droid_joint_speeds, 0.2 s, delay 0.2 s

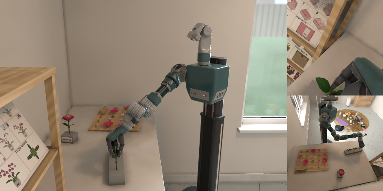R joints 58 5 -44 67 9 -86 71, 722 -9 127, 11 17 -98, 84 -54 0, 1, tips 15 35 124, 16 56 125, 7 45 63, -10 43 56, -22 41 51. Torso joints 698. Base. Camera 1376 856 727, -67 -69 -28, -72 69 0

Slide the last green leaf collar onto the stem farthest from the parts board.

[-0.03, 0.00, -0.01, -0.02, -0.02, 0.05, 0.01, 1.00, 0.000, 0.000, 0.000, 0.000, 0.000, 0.000, 0.000, 0.000, 0.000, 0.000, 0.000, 0.000, 0.000, 0.000, 0.000, 0.000, 0.000, 0.000, 0.00]
